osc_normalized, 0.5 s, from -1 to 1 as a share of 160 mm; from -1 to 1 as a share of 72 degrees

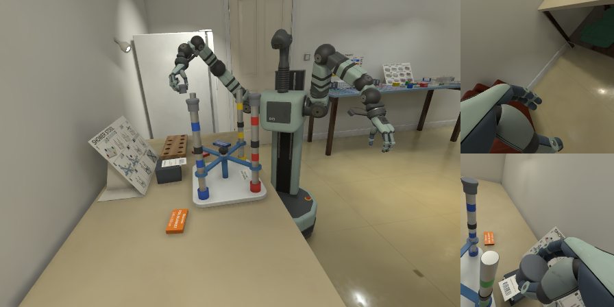R 573 -324 405, 12 40 -91, 95 -33 -2, 29, tips 13 19 104, 20 60 105, 6 61 105, -8 36 47. L 398 488 166, -1 0 -100, -76 -64 1, 57, tips 13 -4 104, 20 -74 105, 5 -74 105, -8 -34 55. Base. Camera 1397 366 521, -80 -45 -40, -47 88 -5

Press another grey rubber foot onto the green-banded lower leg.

[0.092, 0.383, 0.095, 0.003, -0.005, 0.116, 0.65, 0.000, 0.000, 0.000, 0.000, 0.000, 0.000, 0.000, 0.000, 0.000, 0.000, 0.000, 0.000, 0.001, 0.009, -0.005, 0.000, 0.000, 0.000, -0.43, 0.000, 0.000, 0.000, 0.000, 0.000, 0.000, 0.000, 0.000, 0.000, 0.000, 0.000, 0.000, 0.000, 0.000, 0.000]
